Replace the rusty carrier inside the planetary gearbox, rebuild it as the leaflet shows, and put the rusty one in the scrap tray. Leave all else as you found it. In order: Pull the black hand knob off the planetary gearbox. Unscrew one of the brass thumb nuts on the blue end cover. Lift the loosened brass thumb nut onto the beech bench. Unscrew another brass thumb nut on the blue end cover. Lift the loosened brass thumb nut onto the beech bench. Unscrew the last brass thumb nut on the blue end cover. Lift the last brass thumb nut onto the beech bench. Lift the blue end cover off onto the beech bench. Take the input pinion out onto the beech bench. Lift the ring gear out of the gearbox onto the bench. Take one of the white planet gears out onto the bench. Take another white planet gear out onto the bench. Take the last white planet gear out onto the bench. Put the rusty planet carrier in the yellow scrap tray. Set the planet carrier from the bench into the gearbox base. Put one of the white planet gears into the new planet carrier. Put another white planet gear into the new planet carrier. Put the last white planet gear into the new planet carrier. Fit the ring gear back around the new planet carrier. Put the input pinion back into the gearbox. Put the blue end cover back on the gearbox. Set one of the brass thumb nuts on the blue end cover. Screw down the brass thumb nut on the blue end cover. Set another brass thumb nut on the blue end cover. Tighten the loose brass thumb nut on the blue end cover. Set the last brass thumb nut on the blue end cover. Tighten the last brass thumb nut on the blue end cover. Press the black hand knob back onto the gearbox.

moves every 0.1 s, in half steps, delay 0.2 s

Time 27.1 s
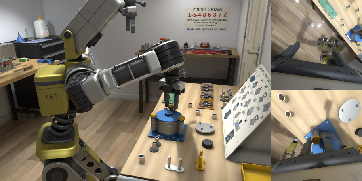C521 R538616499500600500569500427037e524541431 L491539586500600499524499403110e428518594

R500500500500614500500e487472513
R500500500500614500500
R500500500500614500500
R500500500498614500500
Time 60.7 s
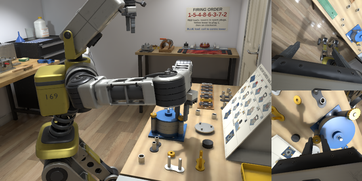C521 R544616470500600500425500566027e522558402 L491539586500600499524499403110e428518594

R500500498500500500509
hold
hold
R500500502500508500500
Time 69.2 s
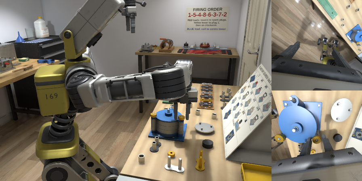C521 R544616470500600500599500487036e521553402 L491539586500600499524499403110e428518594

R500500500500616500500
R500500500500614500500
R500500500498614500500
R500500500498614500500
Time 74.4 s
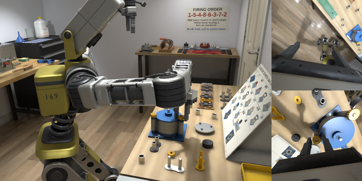C521 R544616470500600500425500566036e522559401 L491539586500600499524499403110e428518594

R500500500500592500500e498488500
R500500500500610500500
R500500500500614500500
R500500500500616502500
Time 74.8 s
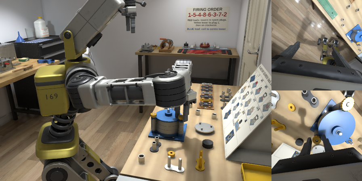C521 R544616470500600500454500589036e522558401 L491539586500600499524499403110e428518594

R500500500500616500500
R500500500500614500500e498488500
R500500500500614500500
R500500500500614500500
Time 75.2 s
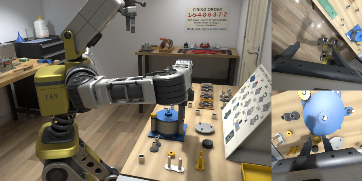C521 R544616470500600500539500592036e522557402 L491539586500600499524499403110e428518594

R500500500500614500500
R500500500500614500500e498488502
R500500500500614500500
R500498500500616500500
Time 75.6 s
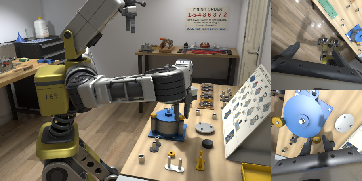C521 R544616470500600500595500530036e522555402 L491539586500600499524499403110e428518594

R500500500500616500500
R500500500500614500500e498488504
R498500500500614500500
R498500500500614500500
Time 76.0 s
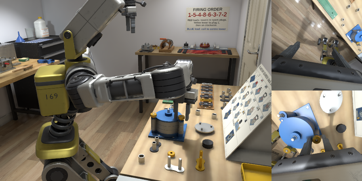C521 R544616470500600500589500455036e521553402 L491539586500600499524499403110e428518594

R500500500500614500500e498486506
R502500500498616500500
R500500500500616500500
R500500500500614500500
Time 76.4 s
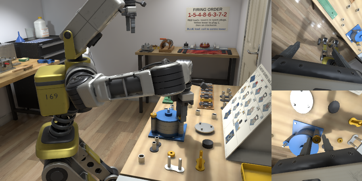C521 R544616470500600500513500401036e521550403 L491539586500600499524499403110e428518594

R500500500500614500500e496484506
R500500500500614500500
R500498500500606500500
R500500500500566500500
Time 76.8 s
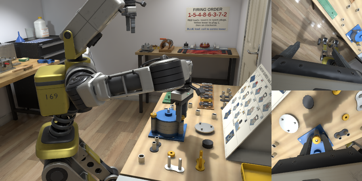C521 R544616470500600500440500420036e520547403 L491539586500600499524499403110e428518594

R500500500500524500500
R500500500
hold
R500500500500498500464
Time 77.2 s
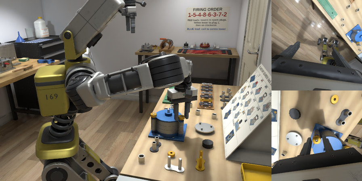C521 R544616470500600500404500470036e520546404 L491539586500600499524499403110e428518594

hold
hold
hold
R500500500500492500500
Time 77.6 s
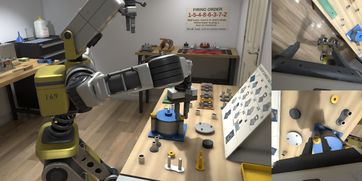C521 R544616470500600500405500470027e520546404 L491539586500600499524499403110e428518594

R500500500500452500500
R500500500500408500500
R500500500500390500500e502508498
R500500500500386500500
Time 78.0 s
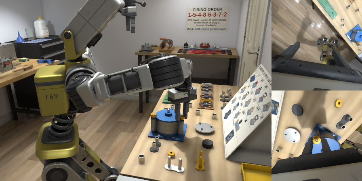C521 R544616470500600500415500447027e520546404 L491539586500600499524499403110e428518594

R500500500500384500500
R500500500500386500500
R500500500500386500500e502508498
R500500500500384500500
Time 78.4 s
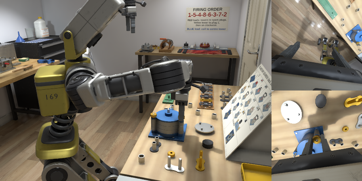C521 R544616470500600500486500401027e520549403 L491539586500600499524499403110e428518594

R500500500500384500500
R500500500500386500500
R500500500500386500500e500504496
R500500500500386500500
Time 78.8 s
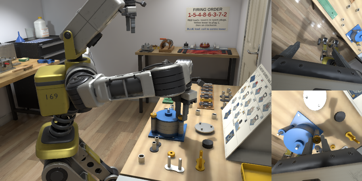C521 R544616470500600500567500426027e521551403 L491539586500600499524499403110e428518594

R500500500500386500500
R500500500500384500500
R500500500500384500500
R500500500500386500500e500504496
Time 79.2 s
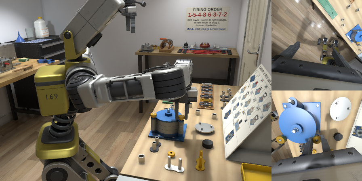C521 R544616470500600500600500504027e521553402 L491539586500600499524499403110e428518594

R500500500500386500500
R500500500500384500500
R500500500500384500500
R500500500500386500500e500504498
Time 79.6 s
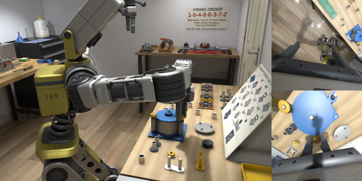C521 R544616470500600500561500579027e522555402 L491539586500600499524499403110e428518594

R500500500500386500500
R500500500500384500500
R500500500500384500500
R500500500500394500500e500502498
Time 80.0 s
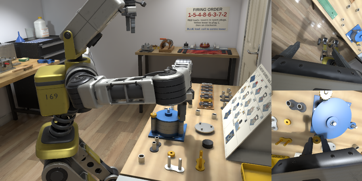C521 R544616470500600500489500599027e522557402 L491539586500600499524499403110e428518594

R500500500500434500500
hold
hold
hold
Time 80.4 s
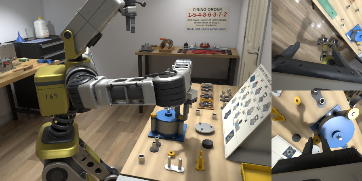C521 R544616470500600500425500567027e522558401 L491539586500600499524499403110e428518594

R500500500500500500510
R500500500500500500509
hold
hold
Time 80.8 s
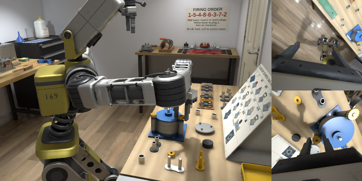C521 R544616470500600500425500566037e522558401 L491539586500600499524499403110e428518594

R500500500500526500500
R500500500500572500500
R500500500500604500500
R500500500500614500500e498490500
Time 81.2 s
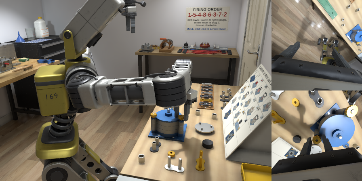C521 R544616470500600500437500577036e522558401 L491539586500600499524499403110e428518594

R500500500500614500500
R500500500500614500500
R500500500500614500500
R500500500500616500500e498488500
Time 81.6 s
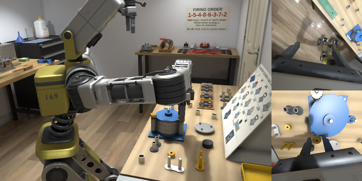C521 R544616470500600500506500600036e522557402 L491539586500600499524499403110e428518594

R500500500500616500500
R500500500500614500500
R500500500500614500500
R500500500500614500500e498490500
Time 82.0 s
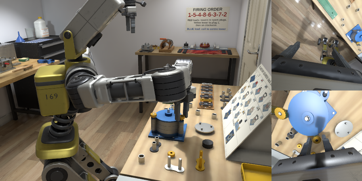C521 R544616470500600500587500550036e522555402 L491539586500600499524499403110e428518594

R500500500500614500500
R500500500500614500500
R500500500500616500500e496486498
R500500500500616498500
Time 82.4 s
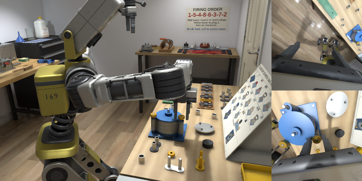C521 R544616470500600500594500466036e521553402 L491539586500600499524499403110e428518594

R498500500500614500500
R500500500500614500500
R502500500500614500500e498486506
R500500500500614500500
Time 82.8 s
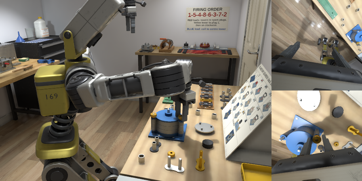C521 R544616470500600500534500406036e521551402 L491539586500600499524499403110e428518594

R500500500500616500500
R500500500500616500500
R500500500500614500500e496482506
R498500500500614500500
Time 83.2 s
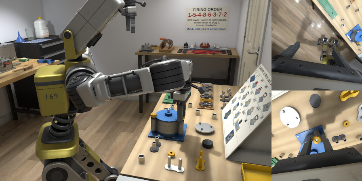C521 R544616470500600500449500414036e520548403 L491539586500600499524499403110e428518594

R498500500500588500500
R500500500500542500500
hold
hold
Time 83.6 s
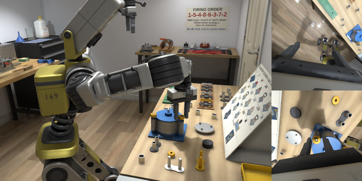C521 R544616470500600500405500469036e520545404 L491539586500600499524499403110e428518594

R500500500500500500464
hold
hold
hold
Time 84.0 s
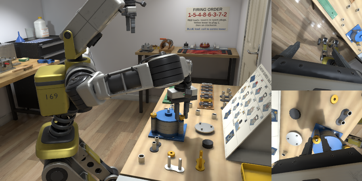C521 R544616470501600500405501470028e520545404 L491539586500600499524499403110e428518594

R500500500500492502500
R500500500500450502500
R500500500500408500500
R500500500500390500500e502510498
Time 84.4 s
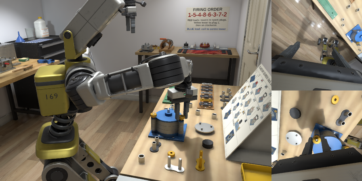C521 R544616470500600500405500468027e520545404 L491539586500600499524499403110e428518594

R500500500500386500500
R500500500500384500500
R500500500500384500500
R500500500500386500500e502508498
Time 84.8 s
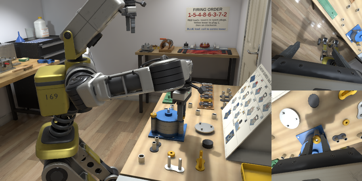C521 R544616470500600500465500406027e520548403 L491539586500600499524499403110e428518594

R500500500500386500500
R500500500500386500500
R500500500500384500500
R500500500500384500500e500504496
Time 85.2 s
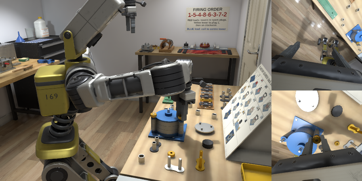C521 R544616470500600500549500413027e521551403 L491539586500600499524499403110e428518594

R500500500500386500500
R500500500500386500500
R500500500500386500500
R500500500500384500500
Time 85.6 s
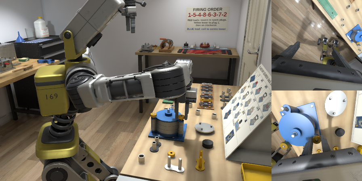C521 R544616470500600500598500482027e521553402 L491539586500600499524499403110e428518594

R500500500500384500500e500502498
R500500500500386500500
R500500500500386500500
R500500500500384500500
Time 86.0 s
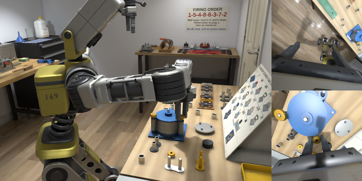C521 R544615470500600500577500564027e522555402 L491539586500600499524499403110e428518594

R500500500500384500500
R500498500500386500500e500504498
R500498500500386500500
R500496500500386500500
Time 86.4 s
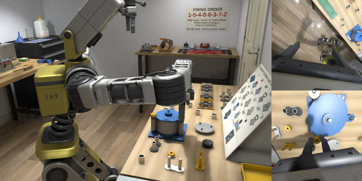C521 R544615470500600500500500600027e522557402 L491539586500600499524499403110e428518594

R500496500500394502500
R500498500500434500500
R500500500500476500500
hold
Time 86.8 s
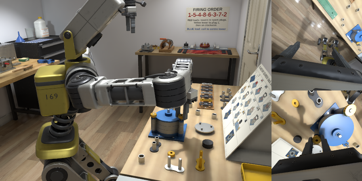C521 R544615470500600500428500570027e522559401 L491539586500600499524499403110e428518594

hold
R498484500e498484502
R498468500
R498460504500504500500
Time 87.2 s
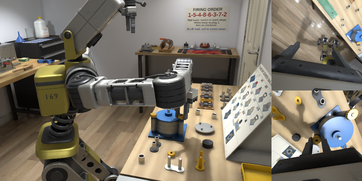C521 R544614470500600500425500566027e522559401 L491539586500600499524499403110e428518594

R499462508500512500500
R495468516500528500500
R492478525500544500500
R487486537500562500500
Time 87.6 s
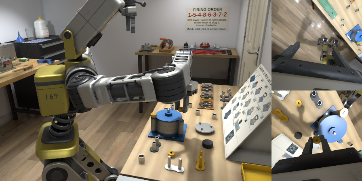C521 R544606471500600500430500571027e522555402 L491539586500600499524499403110e428518594

R484492547500576500500
R480498558500586500500e510476549
R477502566500590500500
R475506570500590500500
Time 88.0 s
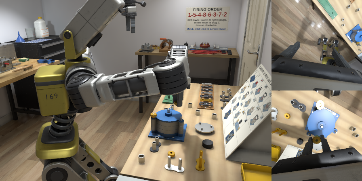C521 R541603480500600500473500596027e524551409 L491539586500600499524499403110e428518594

R474510572500590500500
R476512572502592500500
R476516572502592500500
R475522570500590500500e497488568
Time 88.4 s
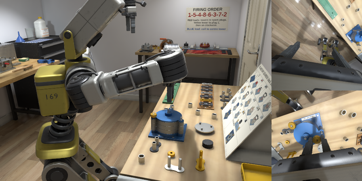C521 R535605496500600499541501591027e526547423 L491539586500600500524500403110e428518594

R475526568500590500500
R477532564500590500500
R479540560502590500500
R482546554502592500500
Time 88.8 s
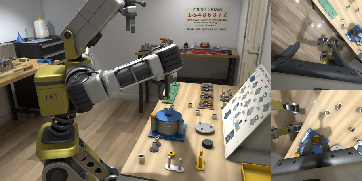C521 R530609510500600499586500552027e525545438 L491539586500600500524499403110e428518594

R483550545500590500500
R487554537500586500500
R490558529500582500500e491512539
R495554518500566500500e494514529
